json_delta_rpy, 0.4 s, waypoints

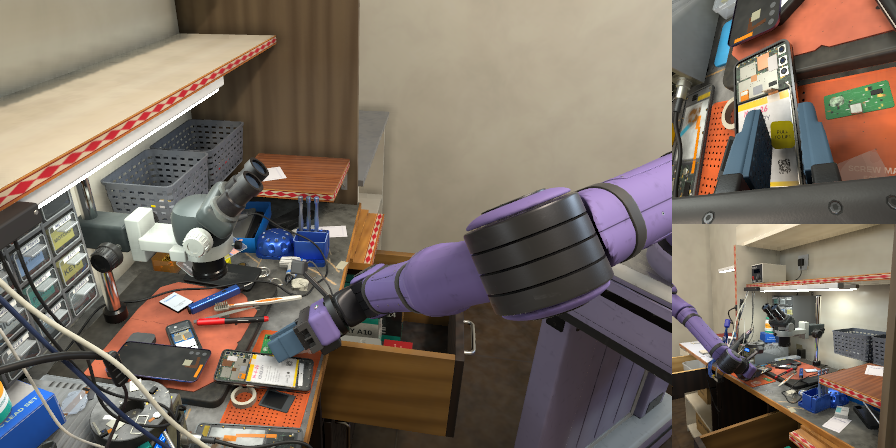R 791 -451 40, 84 -31 -44, -49 -78 -39, 24. Camera 1083 171 646, -48 -73 -48, -83 55 -1

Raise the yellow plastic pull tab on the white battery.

{"arm": {"position": {"x": 0.0, "y": -3.0, "z": -1.0}, "rotation": {"roll": 7.0, "pitch": 1.0, "yaw": 3.0}, "grip": 0.25}}
